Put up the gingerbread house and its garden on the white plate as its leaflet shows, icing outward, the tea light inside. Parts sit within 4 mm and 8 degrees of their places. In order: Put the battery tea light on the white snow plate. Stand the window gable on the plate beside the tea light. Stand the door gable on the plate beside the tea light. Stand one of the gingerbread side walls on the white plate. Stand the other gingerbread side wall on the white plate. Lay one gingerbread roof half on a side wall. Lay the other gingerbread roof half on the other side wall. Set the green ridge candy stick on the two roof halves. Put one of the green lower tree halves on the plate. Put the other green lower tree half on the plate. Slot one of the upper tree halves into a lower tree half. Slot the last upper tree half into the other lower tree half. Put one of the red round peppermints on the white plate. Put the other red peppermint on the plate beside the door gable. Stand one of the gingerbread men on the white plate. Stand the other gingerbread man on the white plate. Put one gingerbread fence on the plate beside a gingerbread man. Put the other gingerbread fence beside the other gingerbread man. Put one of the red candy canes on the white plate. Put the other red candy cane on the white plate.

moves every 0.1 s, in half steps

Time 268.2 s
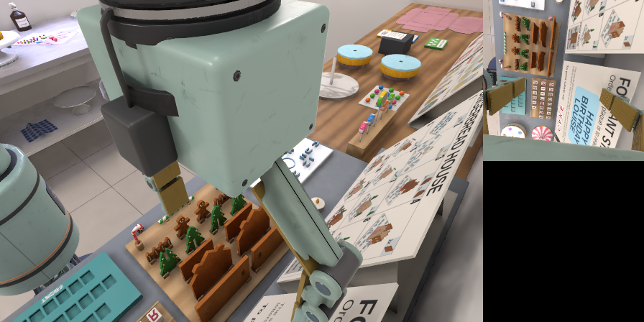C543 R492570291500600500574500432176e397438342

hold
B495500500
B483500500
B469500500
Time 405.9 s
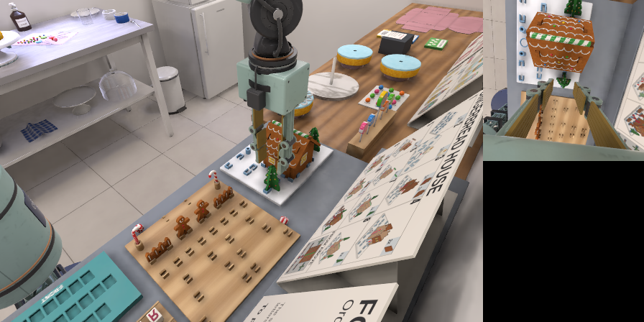C543 R510617382501600500574499433053e422456377

R460458487501514502500
R426478477501524502477
R397496469501536502500
R382502466501548502500
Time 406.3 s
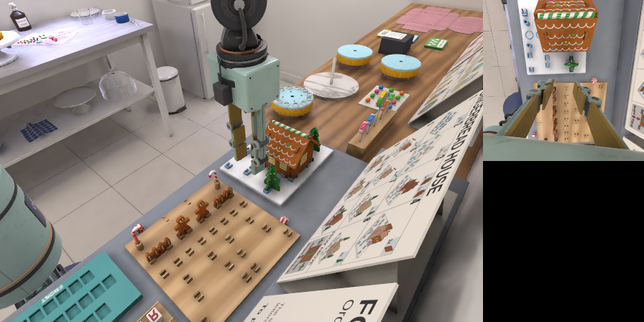C543 R493614377501600500558500419048e411447374

R379510465499562503500
R384514465500570504500
R392518467500574504500
R397518469500574504500
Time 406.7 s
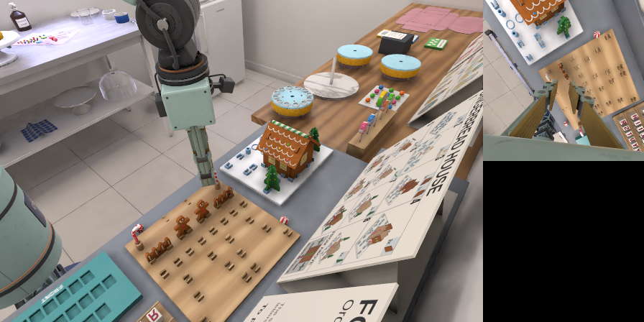C543 R469617369503600501510500401030e398438370

R400520470499576507500
R396524467499576507500
R390528468500572504500
R384534467499566503500
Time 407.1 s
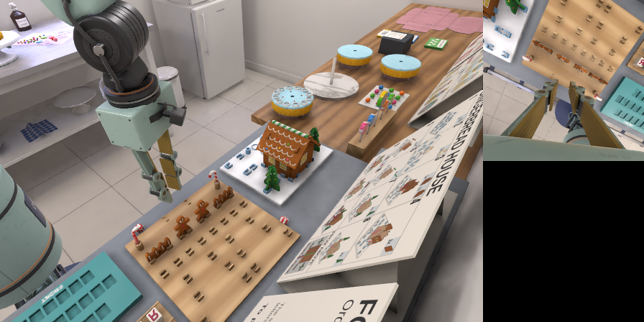C543 R447622362502600501457501410030e390434366

R386538466500554504500
R394542468498544505500
R420542475498530505500
R451536487498518505500
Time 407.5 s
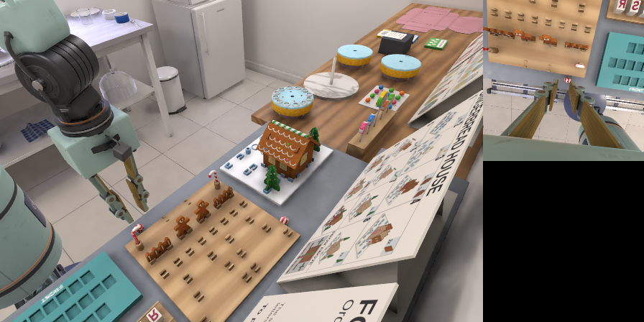C543 R427631356502600501433501426030e389433361

R477528494
R493518499499502503500
R500510500
hold
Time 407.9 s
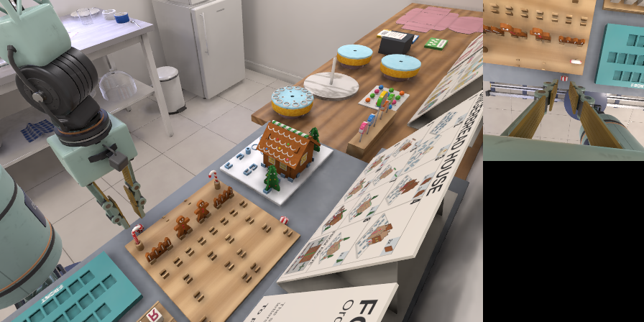C543 R425634356500600500431500428030e393436360

hold
hold
R502506499500498500500
R502514499
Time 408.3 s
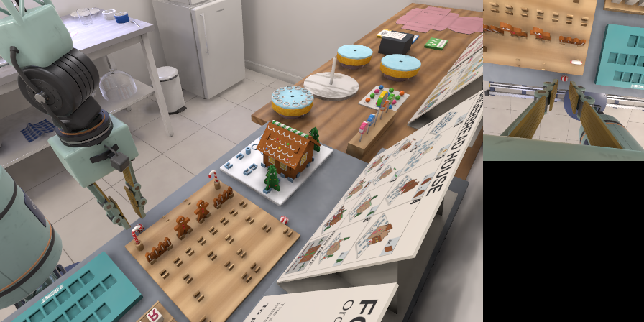C543 R425634356500600500431500427030e394436360

R502524499
R500528500
R498526501
R500518500
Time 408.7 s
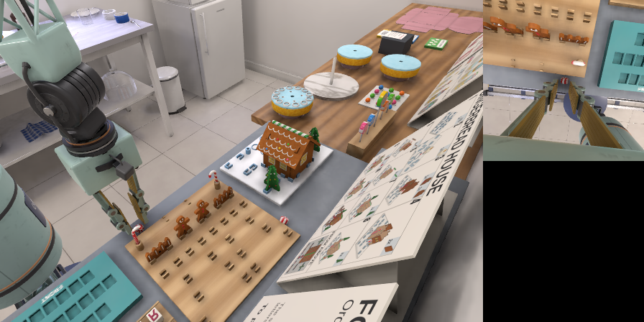C543 R425640356500600500432500427030e400440359

R500508500
hold
hold
R499500498498498501487
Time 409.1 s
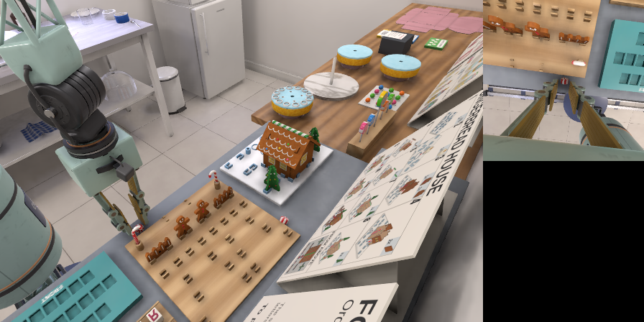C543 R425641356500600500432500427030e401441359

hold
R500500500500500500500
hold
hold
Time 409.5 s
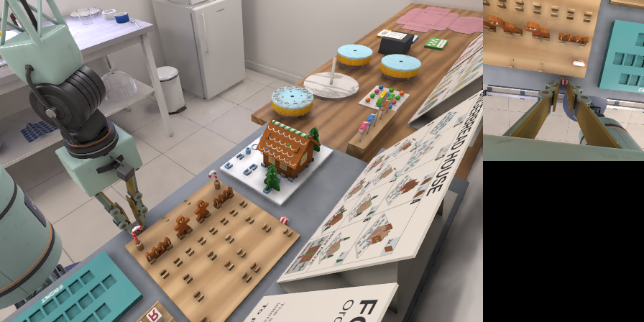C543 R425641355500600500432500427019e401441359

hold
R500490500
R500476500
R499462503
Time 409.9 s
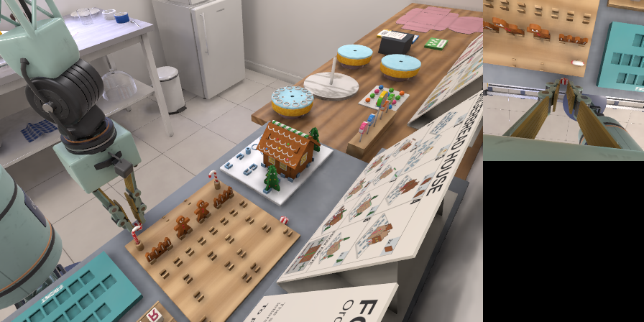C543 R425638356500600500432500427019e399439359

R505454506497496504500
R522458522491488509500
R543466541486478516500
R553478552480472522500
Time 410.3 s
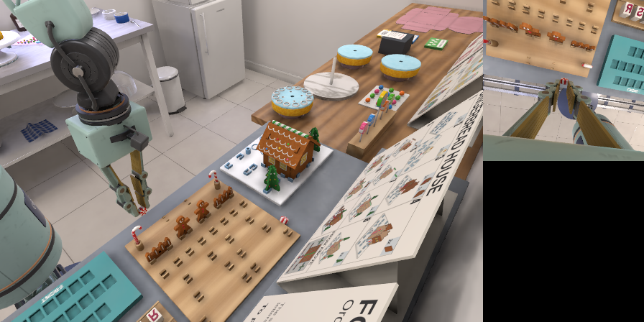C543 R431629361493599492441490420019e392435367

R557486554476468523500
R554492553474466524500
R552494550472464525500
R548496545472464525500
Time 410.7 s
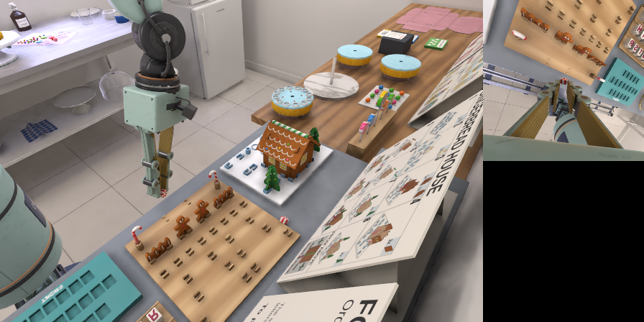C543 R441627371481595474463468413019e403442385

R544498543472462525500
R540500538472462525500
R537500537472462525500
R535500534471460526500
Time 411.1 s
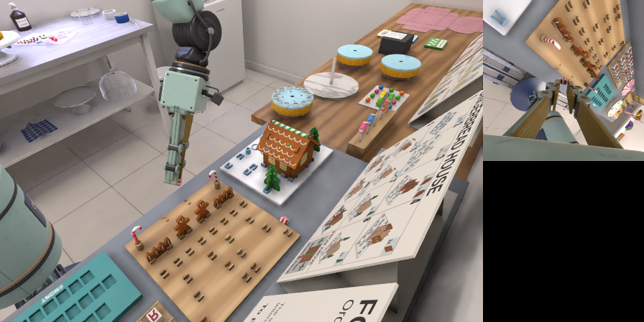C543 R449626379475583451494448415019e414454403

R532500533471460526500
R532502533471460526500
R531502531470462524500
R531502531470460524500
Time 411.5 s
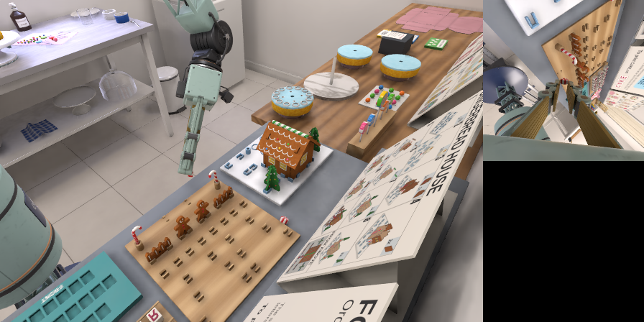C543 R457626387478564427531433432019e421467421

R531500529471460526500
R531500529471460526500
R531502529470460524500
R529502530470460524500
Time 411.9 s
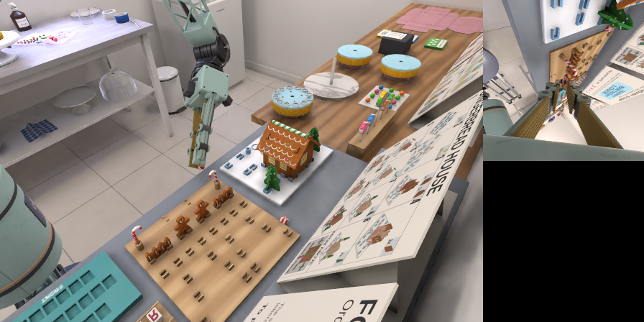C543 R463625392489548413557431455019e425480438

R529504530471460526500
R531504531471460526500
R532502533471458526500
R532502533471458526500
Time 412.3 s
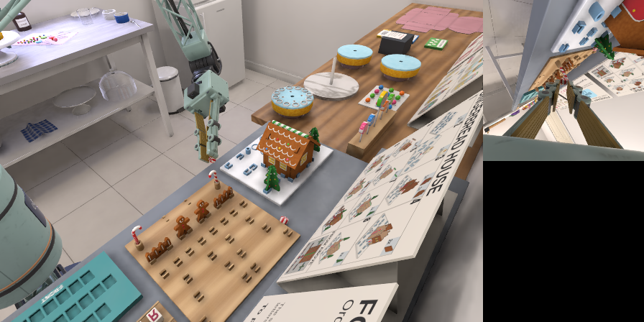C543 R470625399510527404580440491019e425492452

R535502534470458524500
R536504536470460524500
R537506537471460526500
R540506540471460526500
